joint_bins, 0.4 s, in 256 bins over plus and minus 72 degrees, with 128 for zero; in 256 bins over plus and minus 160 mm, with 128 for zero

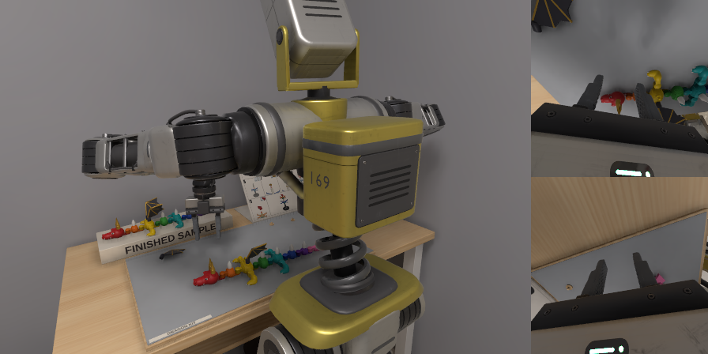R joints 79 75 -107 117 -106 67 -38, 341 -330 84, 0 1 -100, -99 11 0, 44. L joints 82 30 -103 96 -94 80 39, 408 119 103, -12 6 -99, -47 -88 0, 53. Torso joints 431. Base. Camera -405 377 516, 83 -48 -27, -51 -86 -4

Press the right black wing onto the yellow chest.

128 128 128 128 128 128 128 101 124 109 124 68 134 141 59 180 128 128 128 128
